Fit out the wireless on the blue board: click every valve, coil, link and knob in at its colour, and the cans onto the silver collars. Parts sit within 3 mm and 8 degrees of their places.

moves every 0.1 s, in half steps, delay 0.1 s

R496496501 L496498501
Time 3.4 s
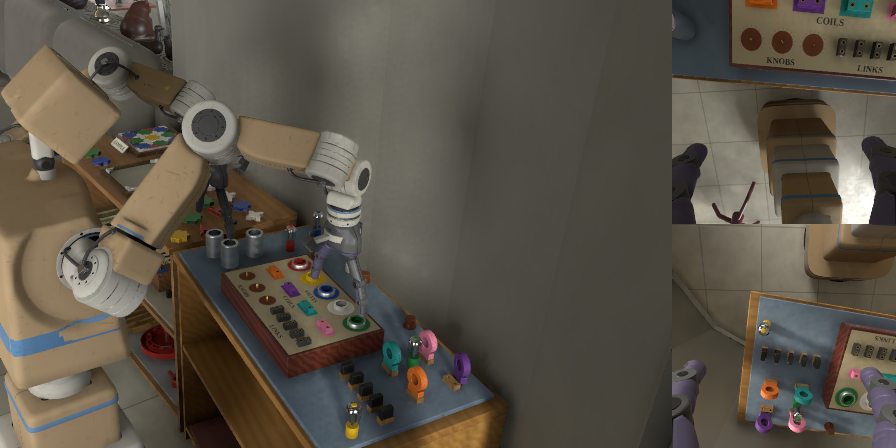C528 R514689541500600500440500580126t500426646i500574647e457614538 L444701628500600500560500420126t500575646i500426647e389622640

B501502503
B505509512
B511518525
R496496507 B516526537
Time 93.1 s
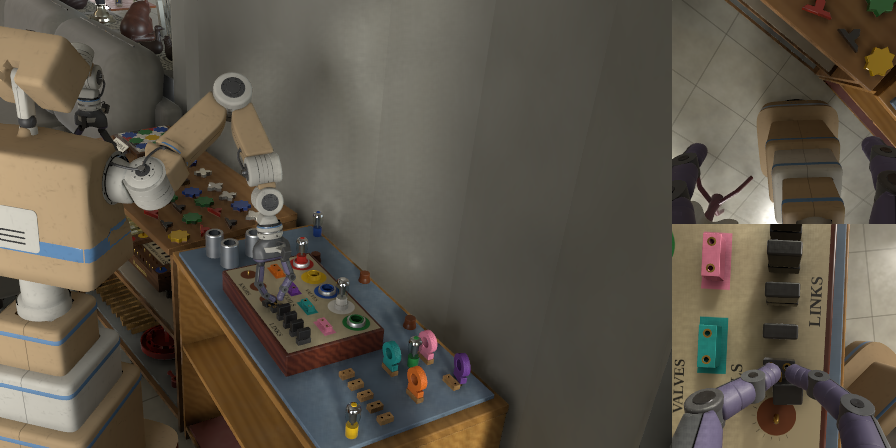C528 R481746622514596475413500451010t500485646i500512646e446642673 L345711730500600500597500477126t500575646i500426647e295633706

R488496511475498486500
R486500512475498486500
R484500511474498483500i500501500
R486500512476498484500
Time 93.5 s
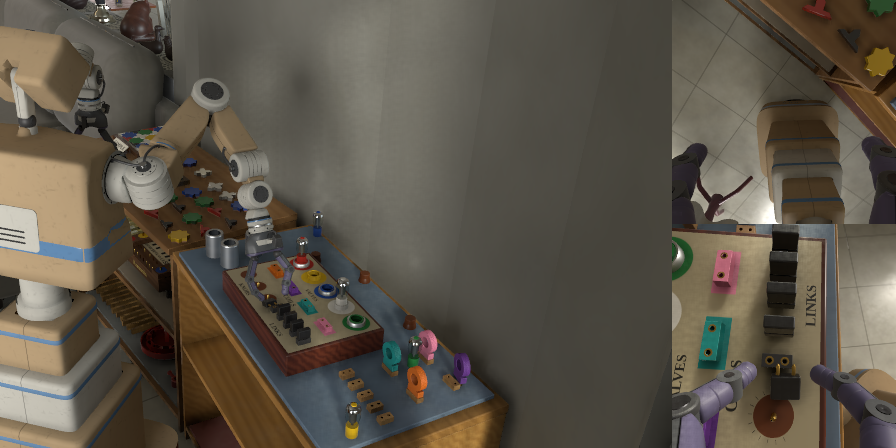C528 R478746625526586456414500450045t500468646i500531647e425654688 L345711731500600500597500477126t500575646i500426647e295633706

R486504512477498486500t500501500i500499500
R491504510481498487500
R494502504
R496498501496500499500
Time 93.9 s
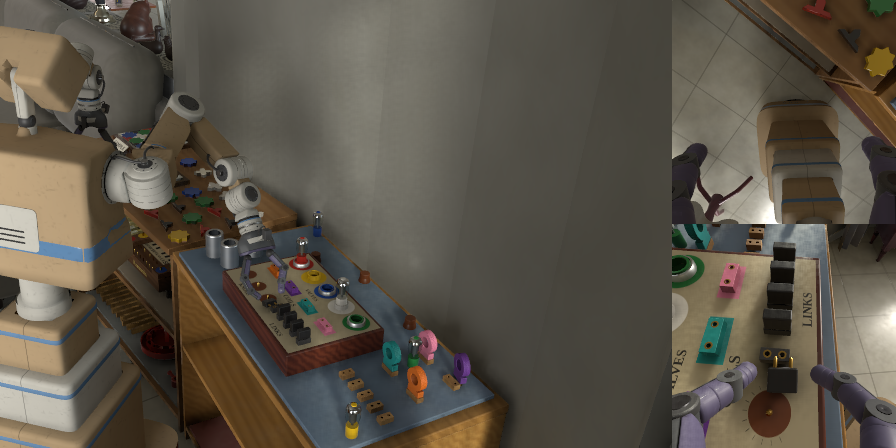C528 R476746627535575443415501448044t500469646i500530647e412664692 L345711731500600500597500477126t500575646i500426647e296633706

hold
hold
R498516499t500505500i500495500
R500532500
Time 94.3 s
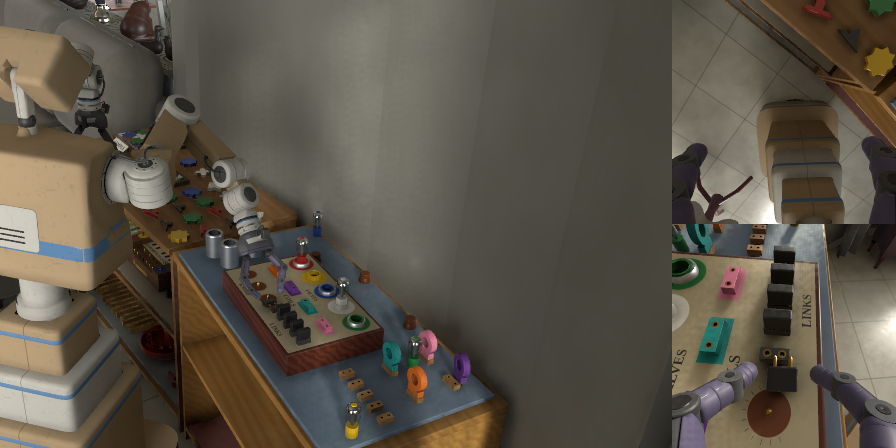C528 R476747627535574443414500448044t500469646i500530647e412665692 L345711731500600500597500477126t500575646i500426647e295633706

R500530500t500505500i500495500
R498520499t500505500i500495500
R497510497t500505500i500495500
Rt500505500i500494500
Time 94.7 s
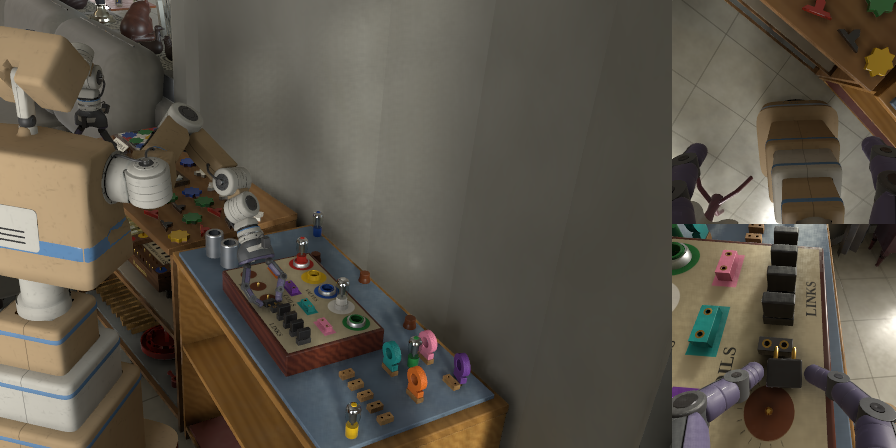C528 R476753627535574442414500448032t500475646i500524647e413670693 L345711731500600500597500477126t500575646i500426647e295633706

Rt500505500i500494500
Rt500506500i500494500
Rt500507497i500490496
Rt500518492i500473488
Rt500528485i500459476
